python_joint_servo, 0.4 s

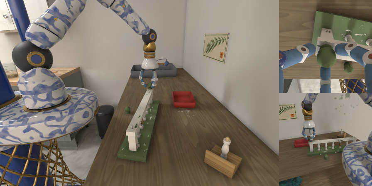R joints -45 39 -15 97 12 47 145, 462 279 134, -1 -1 -100, -49 -87 1, 36, tips 0 -26 147, 22 12 146, -22 13 147. Torso joints 582. Base. Camera 448 -472 391, -6 92 -38, 100 4 -6
arm.servo_j([-0.792, 0.676, -0.254, 1.684, 0.218, 0.821, 2.528])
arm.gripper.move(0.036)
arm.move_thumb(0.000, -0.026, 0.147)
arm.move_index(0.022, 0.012, 0.146)
arm.move_middle(-0.022, 0.013, 0.147)
torso.move(0.582)
base.move(0.000, 0.000, 0.000)

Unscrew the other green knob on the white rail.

arm.servo_j([-0.789, 0.664, -0.246, 1.703, 0.205, 0.799, 2.490])
arm.gripper.move(0.013)
arm.move_thumb(0.000, -0.019, 0.147)
arm.move_index(0.017, 0.010, 0.146)
arm.move_middle(-0.016, 0.010, 0.147)
